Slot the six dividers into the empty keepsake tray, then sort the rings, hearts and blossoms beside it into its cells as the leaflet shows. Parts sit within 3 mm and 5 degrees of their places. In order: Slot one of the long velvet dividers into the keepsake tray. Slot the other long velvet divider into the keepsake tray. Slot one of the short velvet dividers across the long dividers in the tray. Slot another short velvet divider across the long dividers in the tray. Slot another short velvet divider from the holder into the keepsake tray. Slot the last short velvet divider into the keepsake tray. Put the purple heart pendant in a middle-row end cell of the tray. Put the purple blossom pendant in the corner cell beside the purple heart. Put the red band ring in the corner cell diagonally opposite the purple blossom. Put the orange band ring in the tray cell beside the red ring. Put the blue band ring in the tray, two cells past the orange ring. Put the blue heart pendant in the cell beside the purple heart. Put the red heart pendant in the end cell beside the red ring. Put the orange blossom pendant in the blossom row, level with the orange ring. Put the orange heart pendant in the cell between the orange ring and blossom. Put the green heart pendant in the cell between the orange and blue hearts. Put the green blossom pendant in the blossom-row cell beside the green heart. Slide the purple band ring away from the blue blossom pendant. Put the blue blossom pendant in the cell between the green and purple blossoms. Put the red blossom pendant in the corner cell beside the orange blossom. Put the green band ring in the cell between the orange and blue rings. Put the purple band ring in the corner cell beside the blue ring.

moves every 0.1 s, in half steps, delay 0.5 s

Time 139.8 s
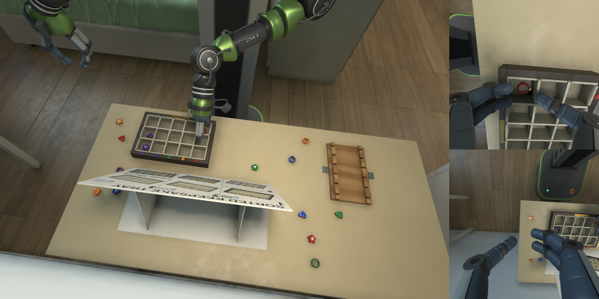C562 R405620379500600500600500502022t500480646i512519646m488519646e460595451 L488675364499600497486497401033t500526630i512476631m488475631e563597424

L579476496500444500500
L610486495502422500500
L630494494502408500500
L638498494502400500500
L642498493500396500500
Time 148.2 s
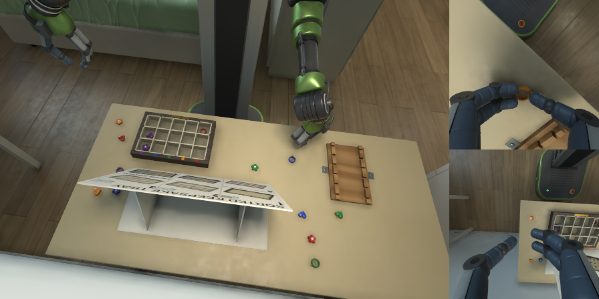C562 R405620379500600500600500502022t500480646i512519646m488519646e460595451 L576683359500600500588500548015t500516628i512484630m488484631e561596432

L495486503500504500500
L481482505500518500500
L461482509500534500500
L436488515500556500500
L413494523500574498500
L395498527500588498500
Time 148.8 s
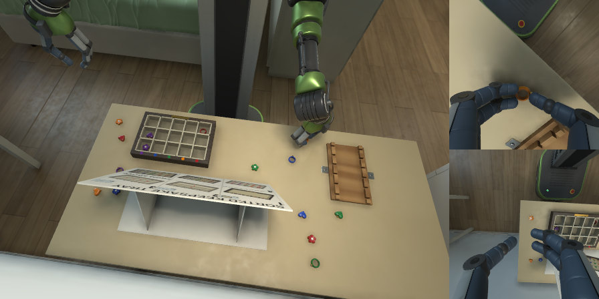C562 R405620379500600500600500502022t500480646i512519646m488519646e460595451 L576682360500600500588500548015t500516629i512484631m488484631e561596432

L386498529500596500500
L382500530500600500500
L380500530500602500500
L380500530500604500500
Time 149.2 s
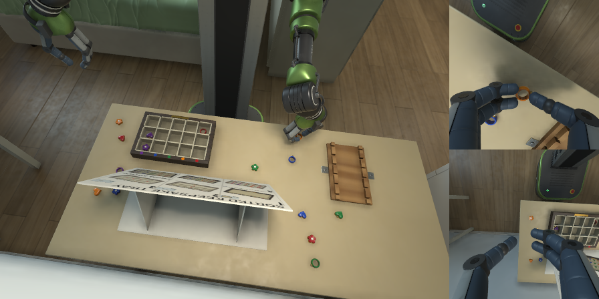C562 R405620379500600500600500502022t500480646i512519646m488519646e460595451 L568680361500600500597500526014t500516629i512484630m488485631e563596436

L380500530499604502500
L380500530499602502500
L382496530499602502500
L382480530500602500500
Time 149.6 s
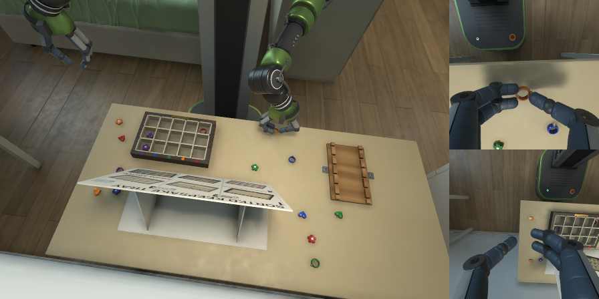C562 R405620379500600500600500502022t500480646i512519646m488519646e460595451 L548679366502600499595498468014t500516629i512484630m488485631e571594441

L382462530500598502500
L375450529499580502500
L367450527499558502500
L358466515500538502500
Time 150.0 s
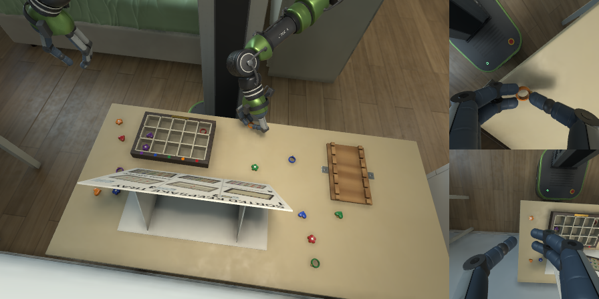C562 R405620379500600500600500502022t500480646i512519646m488519646e460595451 L526679371502600497557496418014t500516629i512484630m488485631e578594437

L357484497500524502500t500496498m500503499
L382494460500516502500
L416500431500512502500
L455508431
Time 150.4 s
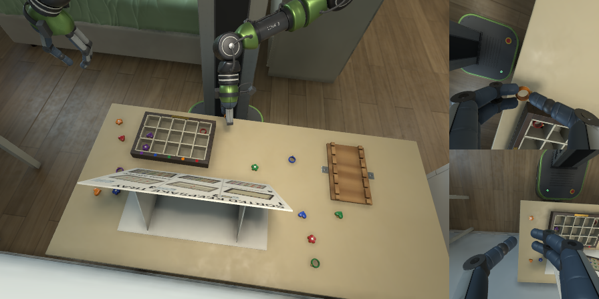C562 R405620379500600500600500502022t500480646i512519646m488519646e460595451 L505673377501600496505496400014t500516629i512484630m488485631e580594432

L480518449500504502500
L496516476
hold
L502502500
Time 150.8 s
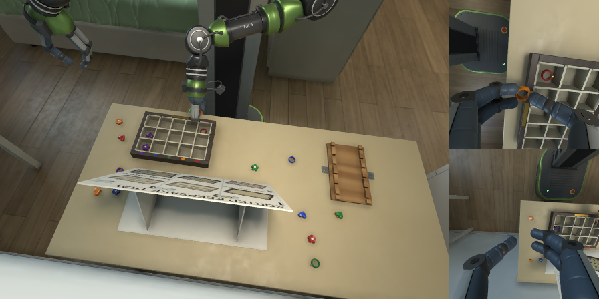C562 R405620379500600500600500502022t500480646i512519646m488519646e460595451 L481670374500600495490496401014t500516629i512484631m488485631e564597424

L500500502
hold
hold
hold
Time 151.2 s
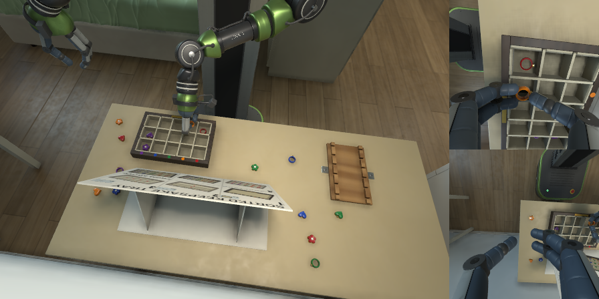C562 R405620379500600500600500502022t500480646i512519646m488519646e460595451 L477673366499600496487496401015t500516629i512484631m488485631e556597421

L500506500
L498514500500502500500
hold
hold
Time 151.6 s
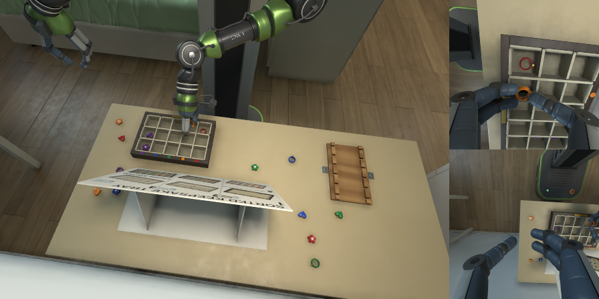C562 R405620379500600500600500502022t500480646i512519646m488519646e460595451 L477673366499600496487496401015t500516629i512484631m488485631e556597421

hold
L502500501
hold
Lt500497498i500502499m500502499
Lt500499500i500501500m500501500
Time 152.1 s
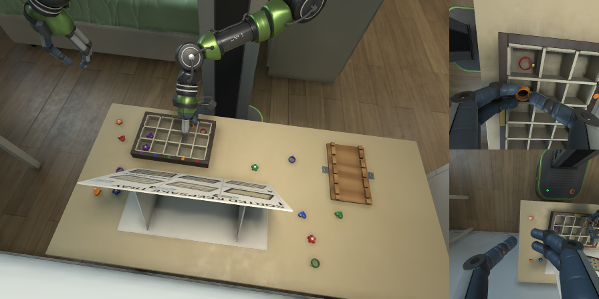C562 R405620379500600500600500502022t500480646i512519646m488519646e460595451 L477675365499600496486496401015t500516629i512484631m488485631e555596420

Lt500501500i500499500m500499500
Lt500502500i500498500m500498500
Lt500504500i500496500m500496500
Lt500510500i500490500m500490500
Li500492500
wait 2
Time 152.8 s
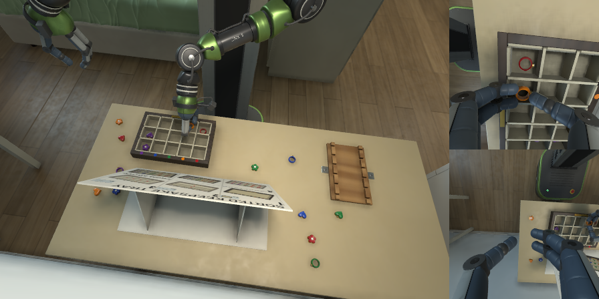C562 R405620379500600500600500502022t500480646i512519646m488519646e460595451 L477675365499600496486496401015t500516629i512484631m488484631e555596420

Lt500502501
L502498501500498500500
L512488497500488500500
L527476494500474500500
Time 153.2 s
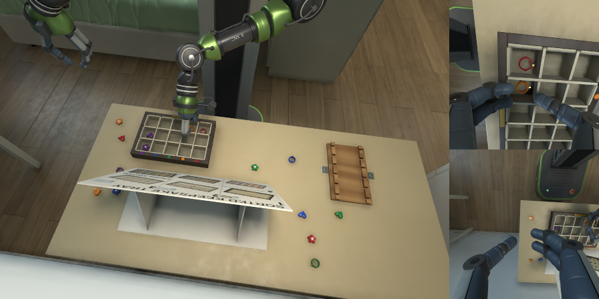C562 R405620379500600500600500502022t500480646i512519646m488519646e460595451 L477675365499600496486496401032t500525629i512475631m488476631e555596420

L553474488500450500500
L574480481500428500500
L591490474502408500500
L600496472502398500500
L604498471502394500500
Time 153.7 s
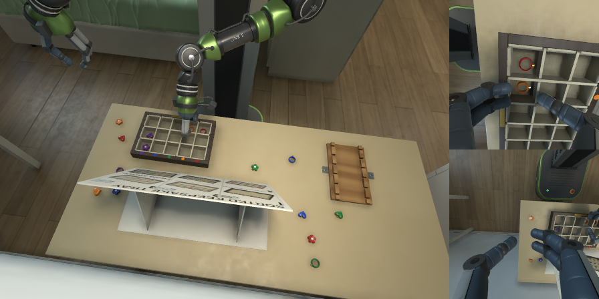C562 R405620379500600500600500502022t500480646i512519646m488519646e460595451 L477675365499600496488496401036t500527630i512474631m488474631e555596420

L606498471500392500500
L608498470500392500500
L609500472501392498500
L609500472502392500500
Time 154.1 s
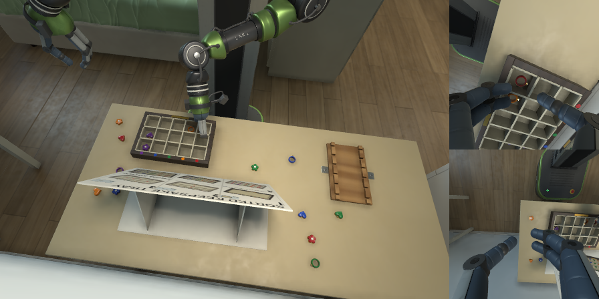C562 R405620379500600500600500502022t500480646i512519646m488519646e460595451 L489671362500600497527497404036t500527630i512474631m488474631e557597421

L609500472502392500500
L608498470499392502500
L606498471495392503500
L605498473487394507500
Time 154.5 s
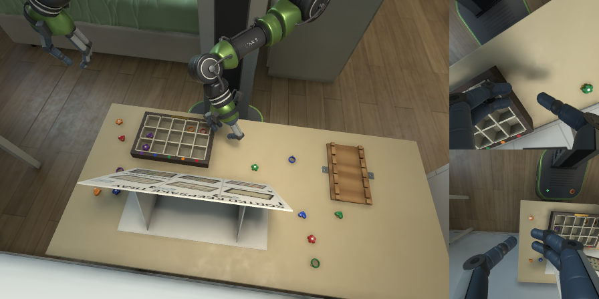C562 R405620379500600500600500502022t500480646i512519646m488519646e460595451 L507671356501600498580498440036t500527630i512474631m488474631e558597421

L605500475482396512500
L606502477480398513500
L604504478482398512500
L597512475490404509500
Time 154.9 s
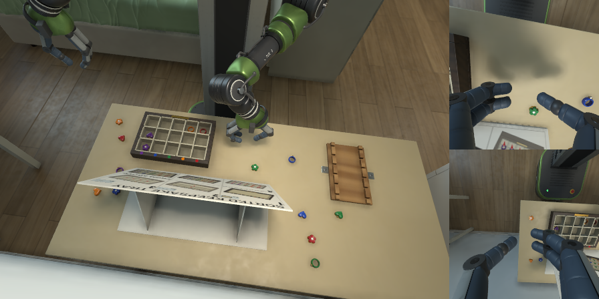C562 R405620379500600500600500502022t500480646i512519646m488519646e460595451 L526671351500600500600500502036t500527630i512474631m488474631e558597419

L585522478496414507500
L559532482505438503500
L535536490511464502500
L516528496510484500500
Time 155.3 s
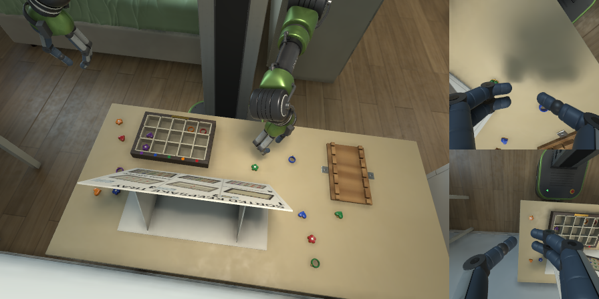C562 R405620379500600500600500502022t500480646i512519646m488519646e460595451 L545671346496599490578510562036t500527630i512474631m488474631e560597421

L506514501
hold
hold
hold
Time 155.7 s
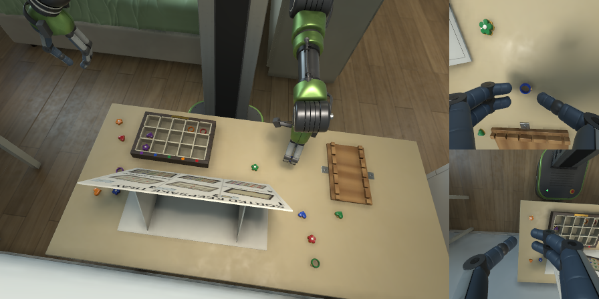C562 R405620379500600500600500502022t500480646i512519646m488519646e460595451 L560675341498599484534515593036t500527630i512474631m488474631e561597417

hold
hold
hold
L500508500512500499500t500495500i500504500m500505500
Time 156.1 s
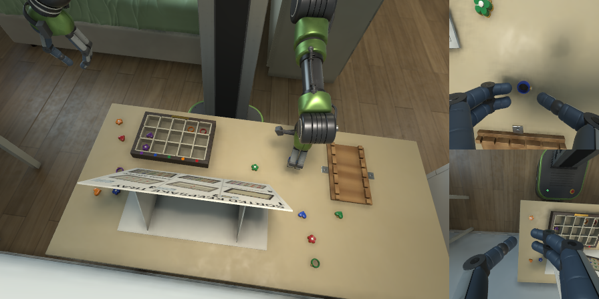C562 R405620379500600500600500502022t500480646i512519646m488519646e460595451 L562678341499599489527511596036t500527630i512474631m488474631e561596413

L500516498520500499500t500494500i500505500
L500520498520500499500i500505500m500505500
L500520498514500499500t500494500i500505500m500505500
L500514502t500494500i500505500m500505500
L500508502t500494500i500505500m500505500
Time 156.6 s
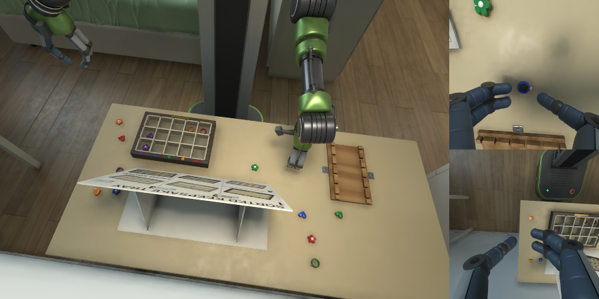C562 R405620379500600500600500502022t500480646i512519646m488519646e460595451 L562678341500599489528511596036t500527630i512474631m488474631e561596413

Lt500494500i500505500m500505500
Lt500499500i500501500m500505500
Lt500499499m500501499
Lt500497498i500503498m500502498
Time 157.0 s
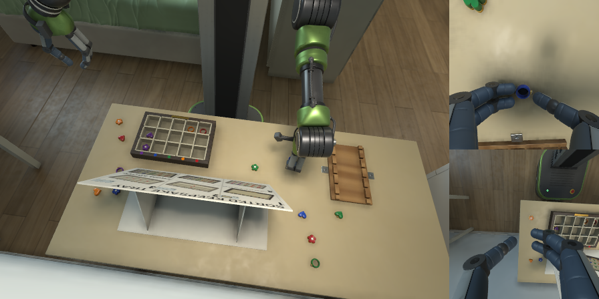C562 R405620379500600500600500502022t500480646i512519646m488519646e460595451 L562682340500600500528500596023t500520630i512480631m488480631e560595404

Lt500495497m500502498
Lt500497499
Lt500497499
hold
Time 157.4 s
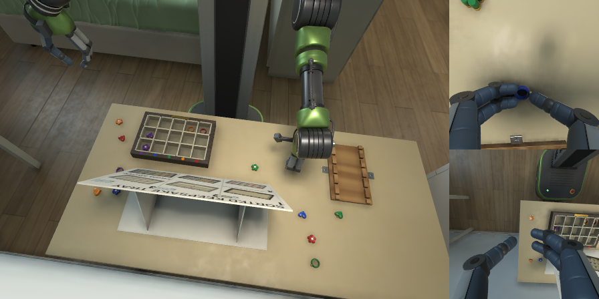C562 R405620379500600500600500502022t500480646i512519646m488519646e460595451 L562683340501600501528499596016t500516630i512483631m488484632e560595403

hold
hold
L500500502498500500500
Lt500497498i500504498
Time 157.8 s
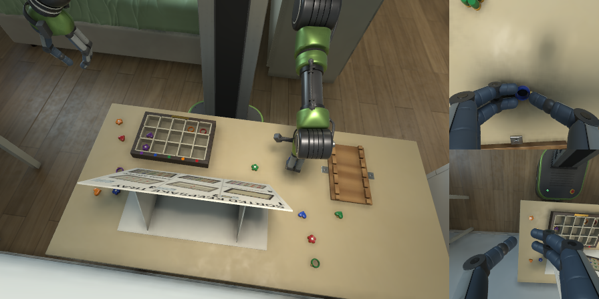C562 R405620379500600500600500502022t500480646i512519646m488519646e460595451 L562683340500600501528499596015t500515629i512483631m488484631e560595403

Lt500496498m500503498
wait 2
L500496502496502501500m500503499
L499490502492504500500
L487480507488516501500
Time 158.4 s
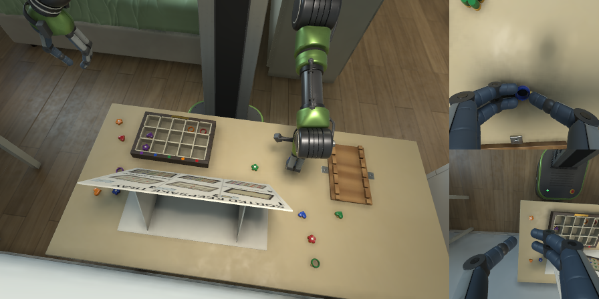C562 R405620379500600500600500502022t500480646i512519646m488519646e460595451 L562683340500600500528500596015t500515629i512483631m488484631e560595403

L474476510489534498500
L454478515498558499500
L438484517505578497500
L426490519511592495500
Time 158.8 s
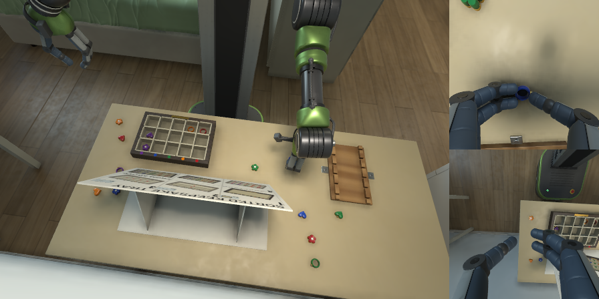C562 R405620379500600500600500502022t500480646i512519646m488519646e460595451 L562683340500600499528500596014t500515629i512483631m488484630e560595404

L420494519511600495500
L419496521507604496500
L419498521503606497500
L419498523500606498500
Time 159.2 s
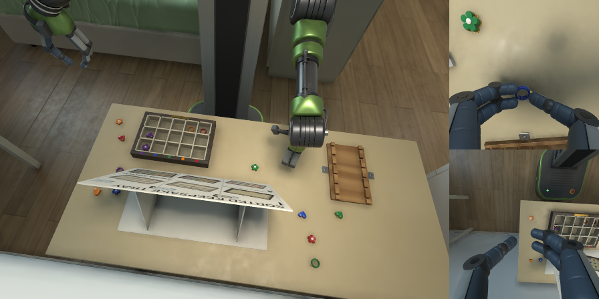C562 R405620379500600500600500502022t500480646i512519646m488519646e460595451 L558679342500600494545506589014t500515629i512483631m488484631e560596411

L420500525500606500500
L417498524500606500500
L417500524500606500500
L417496522500606500500
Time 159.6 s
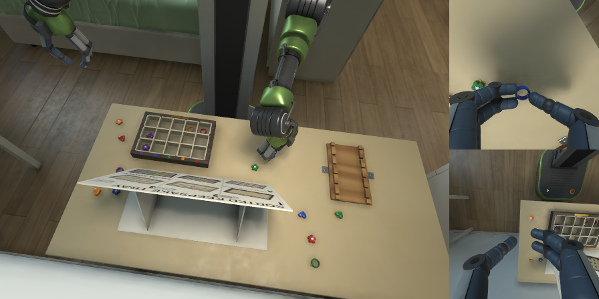C562 R405620379500600500600500502022t500480646i512519646m488519646e460595451 L544678345501600500587499548014t500515629i512483631m488484631e557596413

L419494523500606500500
L419488523498606500500
L418484526499606502500
L410472527499604502500
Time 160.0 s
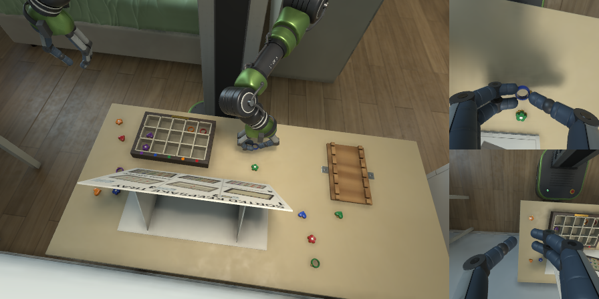C562 R405620379500600500600500502022t500480646i512519646m488519646e460595451 L530678349502600500599498484014t500515629i512483631m488484631e558597419

L398464528499600502500
L378468533499582502500
L361476537499562502500
L347488540500540502500
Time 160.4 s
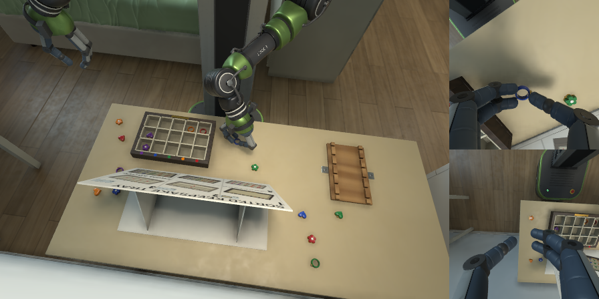C562 R405620379500600500600500502022t500480646i512519646m488519646e460595451 L515677353503600498568497427014t500515629i512483631m488484631e561597423

L343494541500528502500
L353500539500520502500
L371504535500516502500
L404510527502510501500
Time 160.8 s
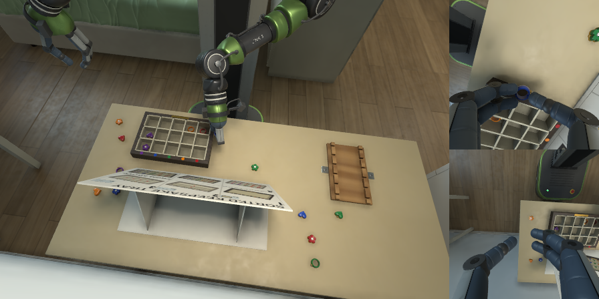C562 R405620379500600500600500502022t500480646i512519646m488519646e460595451 L497672358502600496514496401014t500515629i512483631m488484631e563597424

L437514519502506501500
L469512509
L489506505500502502500
hold
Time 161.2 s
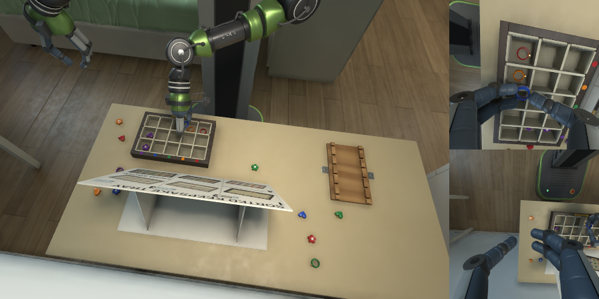C562 R405620379500600500600500502022t500480646i512519646m488519646e460595451 L470671364501600495492495400014t500515629i512483631m488484631e548596418

L500500502
hold
hold
hold
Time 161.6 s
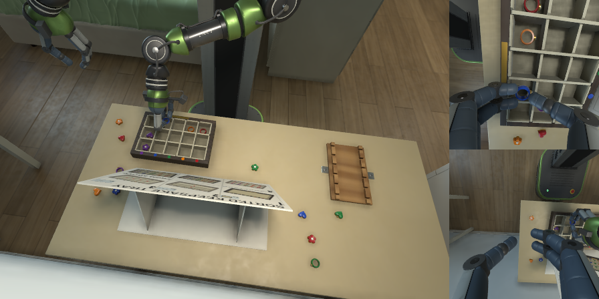C562 R405620379500600500600500502022t500480646i512519646m488519646e460595451 L456673368501600496487496401014t500515629i512483631m488484631e536593415

L502506501
L502512501499500502500
L502512501
hold
hold
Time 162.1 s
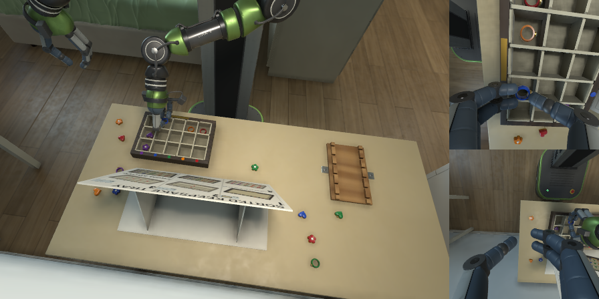C562 R405620379500600500600500502022t500480646i512519646m488519646e460595451 L455673368500600496487496401014t500515629i512483631m488484631e536593414

L502498501
hold
Lt500497499i500503499m500502499
Lt500499500i500501500m500501500
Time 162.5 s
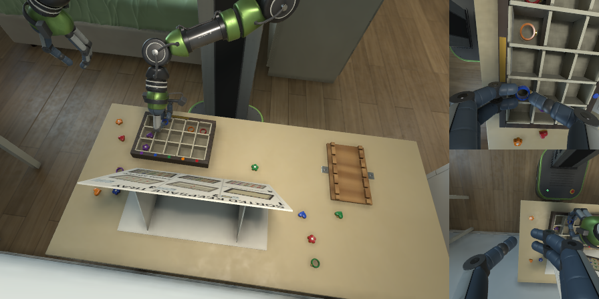C562 R405620379500600500600500502022t500480646i512519646m488519646e460595451 L455675368499600496487496401014t500515629i512483631m488484631e536593414

Lt500501500i500499500m500499500
Lt500502500i500498500m500498500
Lt500504500i500496500m500496500
Lt500508500i500494500m500493500
Li500496500
Lt500505500
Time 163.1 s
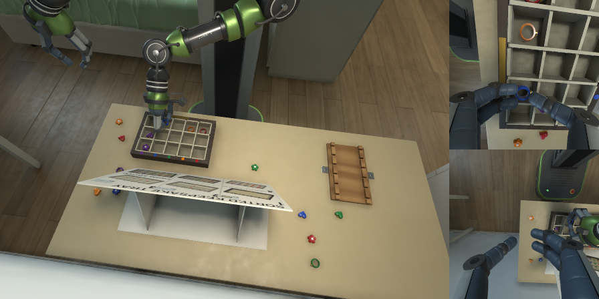C562 R405620379500600500600500502022t500480646i512519646m488519646e460595451 L455675368499600496487496401015t500515629i512483631m488485631e536593414

hold
hold
L502496501
L506478501500496500500
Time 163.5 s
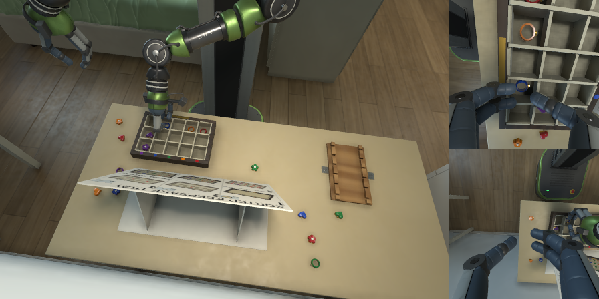C562 R405620379500600500600500502022t500480646i512519646m488519646e460595451 L455675368499600496487496401022t500519629i512479631m488481631e536593414

L514456497500488500500
L539444485500464500500
L569444471500436500500
L595458459502412500500
L606472454502400500500
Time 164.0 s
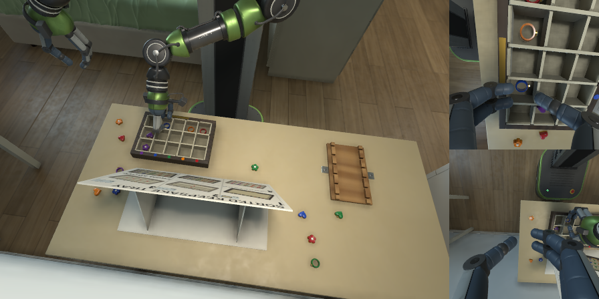C562 R405620379500600500600500502022t500480646i512519646m488519646e460595451 L455675368499600496487496401030t500524629i512477631m488477631e536593415

L612482451502394500500
L614488451501392498500
L614490451501390498500
L614490451500392500500
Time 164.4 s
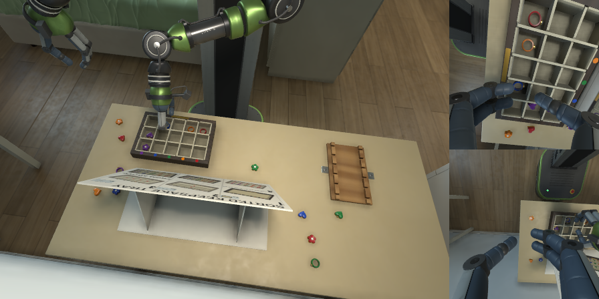C562 R405620379500600500600500502022t500480646i512519646m488519646e460595451 L461667366499600496506496400030t500524629i512477631m488477631e540594415

L612490453497394507500
L612492453493396514500
L611492455487398522500
L611492457481400525500
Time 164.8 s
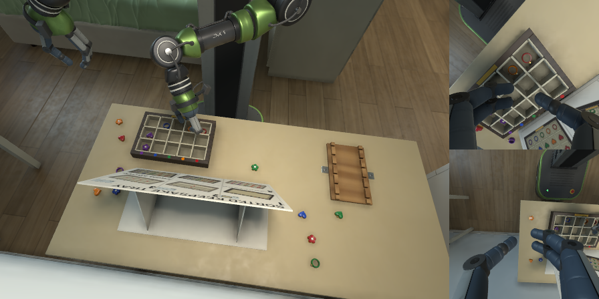C562 R405620379500600500600500502022t500480646i512519646m488519646e460595451 L480663357501600497563498423030t500524629i512477631m488477631e543594413

L610490460478400528500
L607492458480400527500
L607492458484400526500
L607492456488400526500
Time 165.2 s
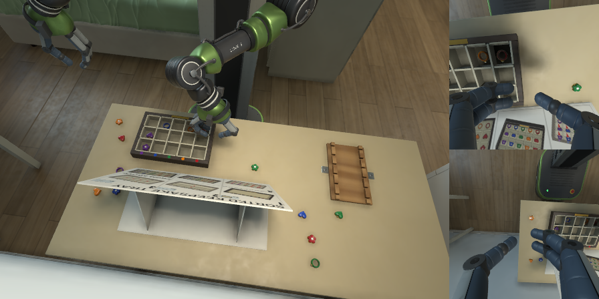C562 R405620379500600500600500502022t500480646i512519646m488519646e460595451 L499661348498600497597501478030t500524629i512477631m488477631e547595411

L609490456489400523500
L606490454493400522500
L601492456495400522500
L592494456499400523500
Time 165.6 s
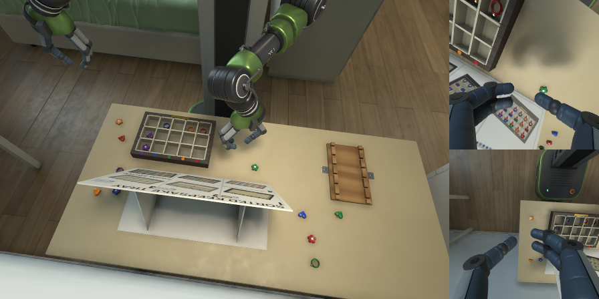C562 R405620379500600500600500502022t500480646i512519646m488519646e460595451 L518660340488597480591519537030t500524629i512477631m488477631e557596416

L580496456504400524500
L566498460507408523500
L541498474506436515500
L520498489504468507500
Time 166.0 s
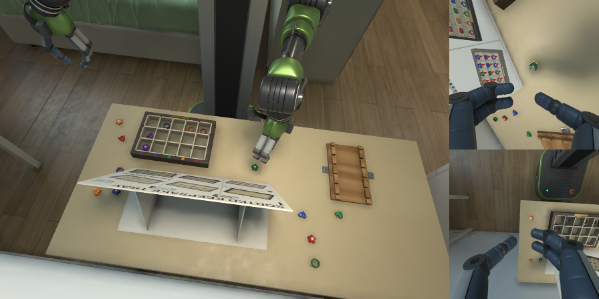C562 R405620379500600500600500502022t500480646i512519646m488519646e460595451 L537658331490594466548534580030t500524629i512477631m488477631e560597418

hold
L500498502
hold
hold
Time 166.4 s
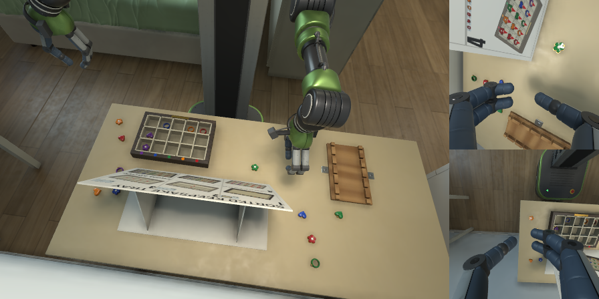C562 R405620379500600500600500502022t500480646i512519646m488519646e460595451 L552658323498593464488536593030t500524629i512477631m488477631e560596413

hold
hold
L498498500
hold
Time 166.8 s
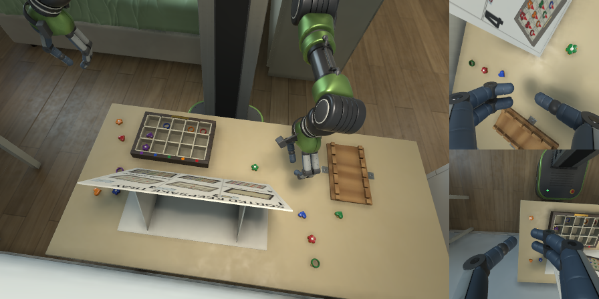C562 R405620379500600500600500502022t500480646i512519646m488519646e460595451 L555658321500594465474533591030t500524629i512477631m488477631e561596411

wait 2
L513500487510466508500
L524502472520434516500
L526504461529408518500
L521508460534404515500
